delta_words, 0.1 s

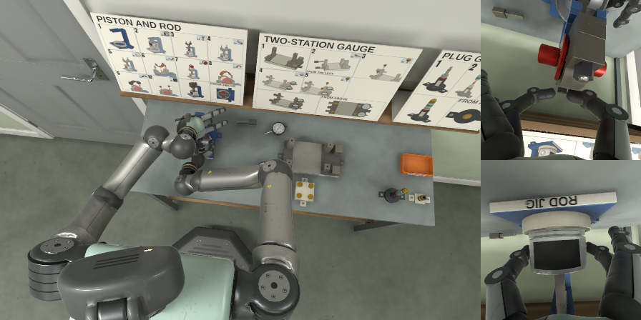R -166 1250 428, 11 50 86, -99 0 12, 77, tips 0 -52 145, 23 78 145, 0 43 145, -23 77 145. L -154 1088 466, 6 70 71, -99 11 -2, 15, tips 0 17 129, 23 -102 129, 0 -15 131, -23 -101 131. Base. Camera 1307, 0 96 27, 100 0 0

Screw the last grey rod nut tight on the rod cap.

R right 0 close 15t500515500i500501500m500480497r500501500 L near 1 tipaway 0 close 3t500498500i500500500m500503500r500497497 B500500500
